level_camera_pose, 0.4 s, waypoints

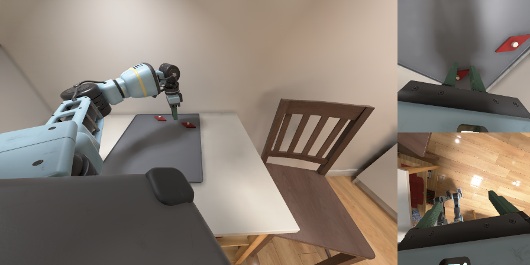R 349 151 -191, 0 100 0, 54 0 -84, 110. L -124 346 599, 0 100 0, -34 1 94, 27. Base. Head 57 37. Camera 426, 0 60 80, 100 0 0
R587538202500600500554500416110 L469587400500600500466501594027 B500500500 E500500

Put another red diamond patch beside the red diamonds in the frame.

L485594404500600500466500594027
